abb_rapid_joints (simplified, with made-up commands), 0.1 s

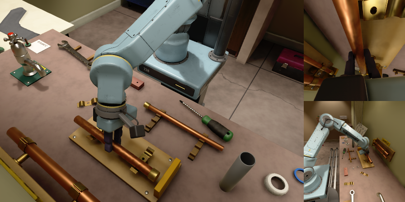R joints 129 -44 126 102 58 49 35, 626 171 72, 40 19 -90, -91 0 -40, 21. Torso joints 450. Camera 783 394 530, -55 -37 -75, -59 81 3
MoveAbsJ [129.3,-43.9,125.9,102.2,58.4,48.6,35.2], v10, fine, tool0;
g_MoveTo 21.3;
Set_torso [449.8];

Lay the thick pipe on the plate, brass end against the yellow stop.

MoveAbsJ [129.4,-44.2,126.2,102.3,59.2,48.3,34.8], v20, fine, tool0;
g_MoveTo 12.2;
